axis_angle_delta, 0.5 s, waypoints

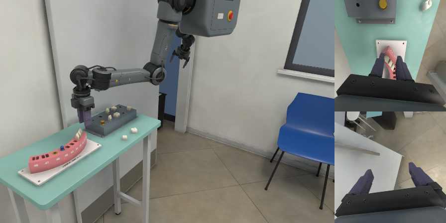R 360 -244 213, 51 -19 -84, -77 -54 -35, 94. L 169 641 122, 0 1 -100, -100 -2 0, 31. Base. Camera -683 1121 618, 57 -70 -42, -76 -65 6

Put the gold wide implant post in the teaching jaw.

right position: 0.0 0.0 0.1; rotation: 0.87 0.15 0.47 0.1
left position: 3.8 -10.5 -1.5; rotation: -0.01 0.00 1.00 44.9
base: 0.0 0.0 0.0
